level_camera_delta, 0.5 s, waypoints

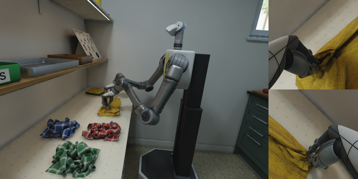R -233 484 1443, -4 100 0, -99 -4 -17, 0, tips 18 45 133, 26 56 136, 4 53 135, -12 52 131. L -189 465 1142, -4 100 0, 98 4 -18, 0, tips 18 -47 133, 27 -57 137, 8 -54 137, -12 -51 131. Base. Camera 1313, 2 26 97, 100 -7 0

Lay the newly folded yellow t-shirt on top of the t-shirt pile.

R499502500t504533482i493477489m502491495r500501500 L500503500500500500500t504467482i492526487m498513492r500499500 B500500500
